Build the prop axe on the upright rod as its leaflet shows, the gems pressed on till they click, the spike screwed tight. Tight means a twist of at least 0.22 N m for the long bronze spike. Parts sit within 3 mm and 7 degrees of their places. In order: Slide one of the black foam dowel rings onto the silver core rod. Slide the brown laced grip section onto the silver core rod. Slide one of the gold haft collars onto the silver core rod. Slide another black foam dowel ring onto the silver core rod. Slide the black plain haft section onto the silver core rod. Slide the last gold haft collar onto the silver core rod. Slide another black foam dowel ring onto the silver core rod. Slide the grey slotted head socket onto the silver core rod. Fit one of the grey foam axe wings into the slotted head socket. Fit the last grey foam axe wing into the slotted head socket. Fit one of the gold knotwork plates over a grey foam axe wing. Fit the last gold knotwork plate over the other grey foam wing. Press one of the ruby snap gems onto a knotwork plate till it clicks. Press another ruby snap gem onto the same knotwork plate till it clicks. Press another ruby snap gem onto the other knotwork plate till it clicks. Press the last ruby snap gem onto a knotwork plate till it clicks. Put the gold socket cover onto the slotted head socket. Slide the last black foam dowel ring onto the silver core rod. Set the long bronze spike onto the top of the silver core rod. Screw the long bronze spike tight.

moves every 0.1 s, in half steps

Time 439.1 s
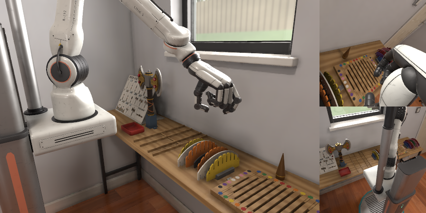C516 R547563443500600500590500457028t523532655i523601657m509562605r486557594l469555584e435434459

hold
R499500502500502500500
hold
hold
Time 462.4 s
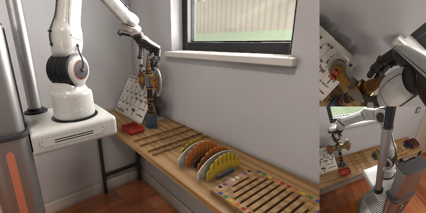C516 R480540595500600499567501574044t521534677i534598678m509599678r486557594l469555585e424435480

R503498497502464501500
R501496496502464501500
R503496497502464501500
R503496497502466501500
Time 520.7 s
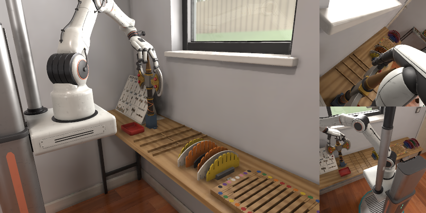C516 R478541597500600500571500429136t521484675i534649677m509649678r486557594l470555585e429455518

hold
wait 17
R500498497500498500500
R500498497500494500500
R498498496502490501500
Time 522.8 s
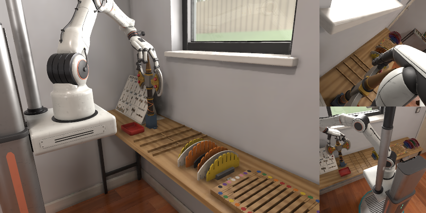C516 R478541597500600500573500432136t521484675i534649677m509649678r486557594l470555585e429455518

R498498493502484501500
R501498490500480500500
R505496491501476498500
R509496489501478498500
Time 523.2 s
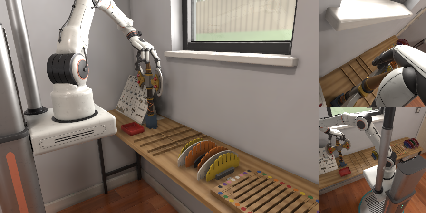C516 R479541596500600500583500444136t521484675i534649677m509649678r486557594l470555585e427451513

R511494488500482500500
R509496489500488500500
R507496492501492498500
hold
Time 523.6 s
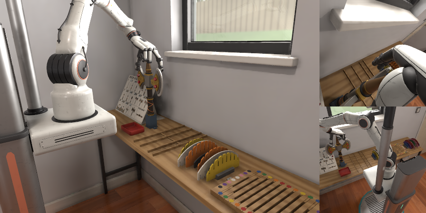C516 R481541595500600500587500452136t521484675i534649677m509649678r486557594l470555585e427448509

hold
hold
Rt500512502i500492501m500495500
Rt500518502i500486501m500489500
Rt500516501i500487500m500489500
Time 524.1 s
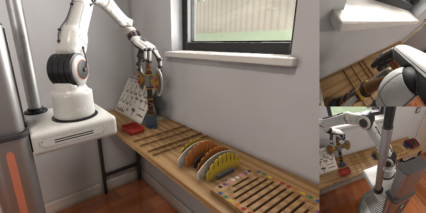C516 R481541595500600500588500452118t521499677i533636678m509640678r486557594l470555585e427448509

Rt500511500i500489500m500489500
Rt500511500i500488500m500488500
Rt500514500i500488500m500488500
Rt500512500i500489500m500488500
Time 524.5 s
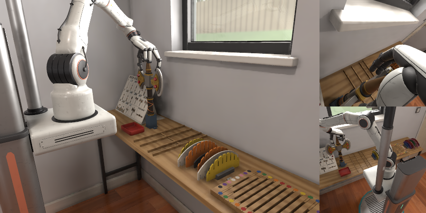C516 R481541595500600500587500452087t521515677i533621678m509625678r486557594l470555585e427448509

Rt500510500i500488500m500488500
Rt500509500i500488500m500488500
Rt500508500i500488500m500488500
Rt500508500i500488500m500488500
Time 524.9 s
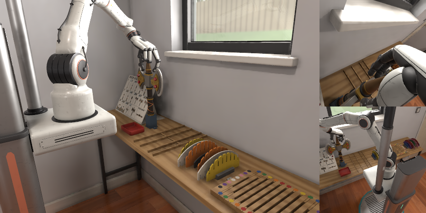C516 R481541595500600500587500452059t521526677i533605678m509609678r486557594l470555585e427448509

Rt500509500i500495500m500488500
Rt500502500i500496500m500494500
Rt500503500m500496500
Rt500502499m500498499
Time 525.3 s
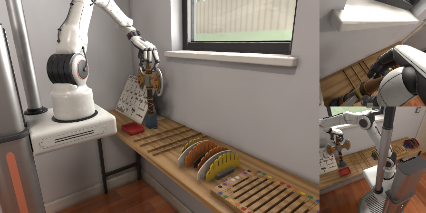C516 R481541595500600500587500452046t521532677i533599678m509600678r486557594l470555585e427448509

Rt500509498i500495499m500495498r500500497l500501498
Rt500501500i500499500m500499500r500500499l500501500
Rt500504500i500497500m500498500r500500498l500500499
Rt500497501i500502500m500502501r500500502l500500501
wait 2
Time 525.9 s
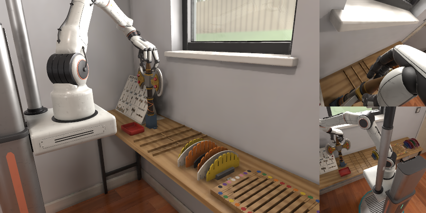C516 R481541595500600500587500452042t521535677i533598678m509598678r486557594l469556584e427448509

Rt500499500
R498500496500494500500
R500498497500466500500
R500496497500434500500
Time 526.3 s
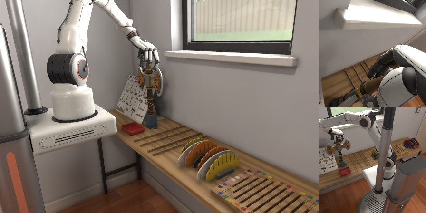C516 R481541595500600500592500462043t521534677i533598678m509598678r486557594l469556584e426446506

R498494496500420500500
R498496496501416498500
R498498496503414500500
R500496494503414500500
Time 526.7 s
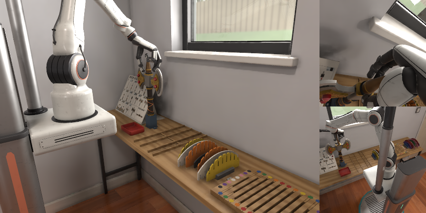C516 R481541595500600498599500516043t521534677i533598678m509599678r486557594l469556584e424438490

R501494496503428500500
R500496497503442500500
R500496497503448503500
R501496496503452503500
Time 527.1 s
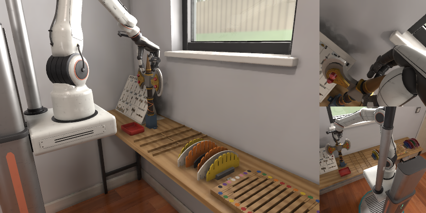C516 R480541595500600498574501567043t521534677i533598678m509599678r486557594l469556584e424435481

R501496496503458500500
R501496496503464500500
R503496497502466501500
R503496497502466501500
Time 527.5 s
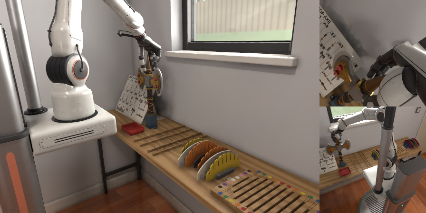C516 R481541595501600499551501586043t521534677i533598678m509599678r486557594l469556584e425435479

R503498497502466501500
R501498498502464501500
R501498498503462503500
R500496497503462503500
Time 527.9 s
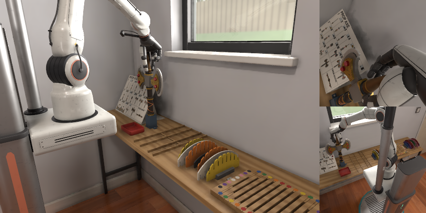C516 R481541595501600499525501597043t521534677i533598678m509599678r486557594l469556584e428435480

R501496496502462501500
R501496498502462501500
R501498498500456503500
R501498498500444503500
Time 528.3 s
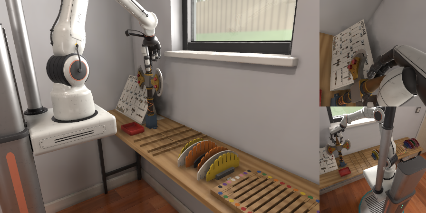C516 R481541595501600500499500600043t521534677i533598678m509599678r486557594l469556584e432437484

R500498497500436503500
R503498497500428503500
R503498497499420502500
R501500498499414502500
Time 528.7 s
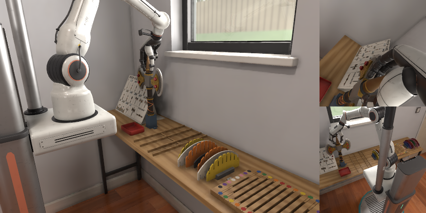C516 R481541595502600500443501582043t521534677i533598678m509599678r486557594l469556584e442443493

R500500497497414503500
R500498497497416503500
R500498497497420503500t500501500i500501500m500499500
R500498497497442503500t500505500i500496500m500495500
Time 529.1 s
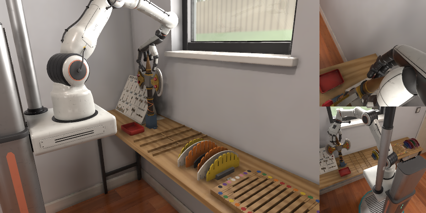C516 R481541595501600502405501531043t521534677i533599678m509598678r486557594l469556584e452455507

R498500499496474502500
R500498497496494502500t500504500m500495500
Rt500504500i500496500m500495500
Rt500504500m500495500
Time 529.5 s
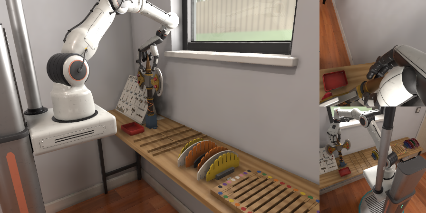C516 R481541595500600500402500520031t522540677i533594678m509592678r486557594l469556584e454459511

Rt500504500i500496500m500495500
Rt500499500i500496500m500500499
Ri500496500
Ri500496500
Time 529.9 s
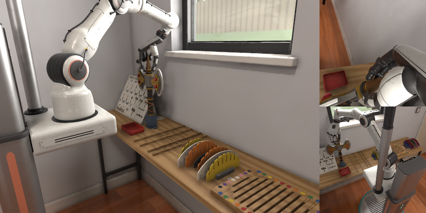C516 R481541595500600500402500520029t522540677i533589678m509591678r486557594l469556584e454459511

Rt500509498i500498499m500496499r500500499
R500498497500522500500t501519495i499494498m499492498r500500496l501500497
R500498497500558500500t501517496l501501496
R500498494501580498500t502518495i499492498m499491497r500500496
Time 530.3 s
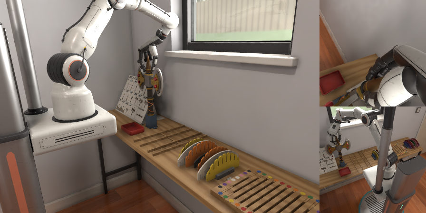C516 R481541595500600499411501546025t521543676i534588678m509590678r486557590l470557581e452455507

R500498494503586500500t503521494i498490497m500489496r500500496l501501496
R498498496504590498500t503524492i498489496m500487495r500500496
R500498497503592497500t504528491i498488496m500486495r500501496l500501497
R500496494503586497500t504532488i498485495m499484493r500501496l500501497
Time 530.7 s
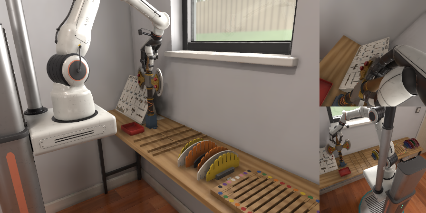C516 R481541595499600498460502592024t521544676i534587677m509590677r486558585l470558577e441442492

R500496494504572498500r500501496l500501497
R500496497505564497500i497486495r499501496l500501497
R500496497503558497500t505532489m499483493l500501497
R498496496500548497500r499502498
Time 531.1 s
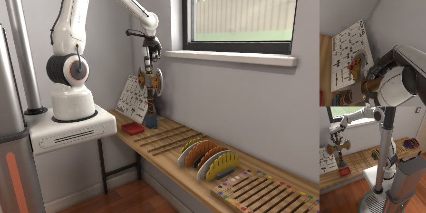C516 R481541595499600500501500600023t520544676i534587677m509590677r486558581l469559573e432437483

R500496497500542497500
R500498497501538496500
R500498497500536497500t507532489r500502499
R500496497500536497500
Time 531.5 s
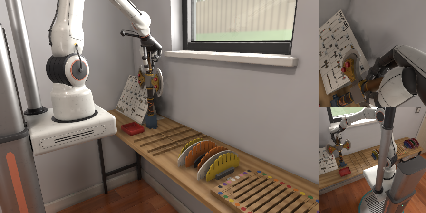C516 R481541595499600499531501595023t519544676i534587677m508590677r486560580l469559572e428435480

R500498497501536498500
R500498497501536498500
R500496497498536499500
R500496497498536499500
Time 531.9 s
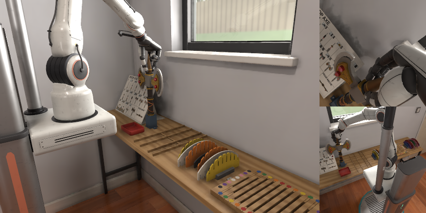C516 R481541595499600500555500584023t517544676i534586677m509591678r486561580l469559572e425435479

R500498497500538500500t511532489
R501496496500540500500
R501498496498546499500
R501496498498556499500
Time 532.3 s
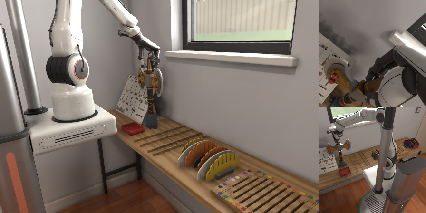C516 R481541595499600500580500560023t516544676i534586677m509591678r486561580l469559572e424435481

R501496498498562499500t513532489m499481492
R500496497498572499500
R500496497498584499500t516532489
R500496497497590500500
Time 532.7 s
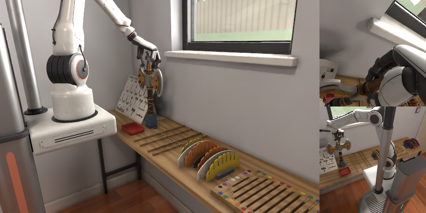C516 R481541595500600501600500508022t516545676i533583676m509592678r486561580l469559572e424438491

R500496497499588502500
R498498496499562502500t511533488i498492497m499476490
R498500496497526500500t494521491i500496499m499482493
R494498495t494515494i499492498
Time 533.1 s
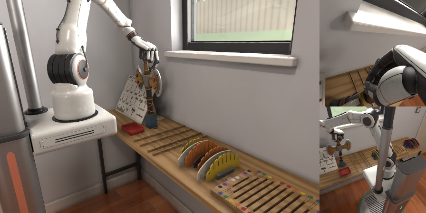C516 R482541595501600501596499472000t531563671i532579675m508580675r486561580l469559572e426444503

Rt494515494i499491498m499490496
Rt495516493i499490497m500489495
Rt495517493i498488497m500488495
R494498495500528503500t495518492m500488495
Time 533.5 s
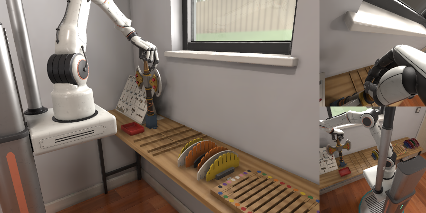C516 R482541595501600500596499472000t530563672i533579676m509580676r486561580l469559572e426444503

R494498495500566503500i498488496m499488495
R494500495497586503500t496520491i498487495m499486494
R491500495499592504500
R490502496499590504500i498486495
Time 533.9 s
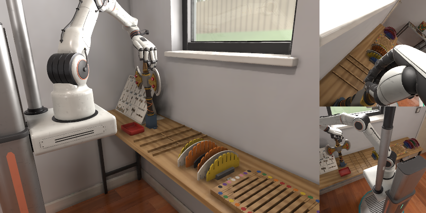C516 R482540595502600501558500419000t528564672i532579677m509575675r486561580l469559572e430455517

R490504496498586506500t498520492i498485495
R490504499499566507500
R492506501500530506500i498484494m499490495
Rt498520491i498483494
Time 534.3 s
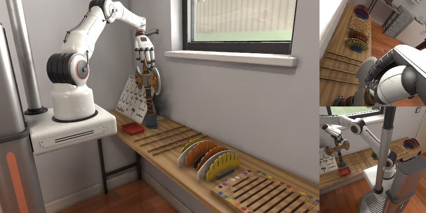C516 R482540594502600501523500403000t527566672i534579678m509574674r485561579l469559572e437466527

R490504499m498490496
Ri496483494m498490496
Rt499514493i496487495m499493497r500499501l500500501
Rt497493501i499502499m501508501r500500504l501499502
